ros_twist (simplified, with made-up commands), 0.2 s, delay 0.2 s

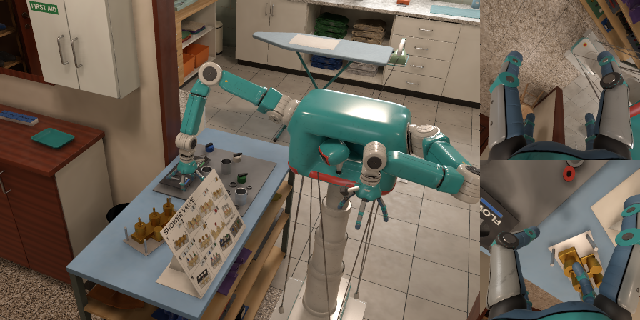R 207 -613 135, 1 0 -100, 99 10 1, 71, tips 0 -46 123, 96 0 108, 0 38 123, -95 0 110. L 396 141 390, 0 0 -100, 0 -100 0, 126, tips 0 73 123, 73 0 123, 0 -73 123, -73 0 123. Base. Camera 1620 228 1348, -77 -33 -55, -40 91 2

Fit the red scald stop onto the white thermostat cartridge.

right_twist: {linear: {x: -0.076, y: 0.082, z: -0.055}, angular: {x: -0.03, y: 0.03, z: 0.75}}
right_gripper: {position: 0.043}
right_thumb: {thumb_x: 0.000, thumb_y: 0.046, thumb_z: 0.000}
right_index: {index_x: 0.000, index_y: 0.000, index_z: 0.000}
right_middle: {middle_x: 0.000, middle_y: -0.005, middle_z: 0.000}
right_ring: {ring_x: 0.000, ring_y: 0.000, ring_z: 0.000}
left_twist: {linear: {x: 0.000, y: 0.000, z: 0.000}, angular: {x: 0.00, y: 0.00, z: 0.00}}
left_gripper: {position: 0.126}
left_thumb: {thumb_x: 0.000, thumb_y: 0.000, thumb_z: 0.000}
left_index: {index_x: 0.000, index_y: 0.000, index_z: 0.000}
left_middle: {middle_x: 0.000, middle_y: 0.000, middle_z: 0.000}
left_ring: {ring_x: 0.000, ring_y: 0.000, ring_z: 0.000}
cmd_vel: {linear: {x: 0.000, y: 0.000}, angular: {z: 0.00}}
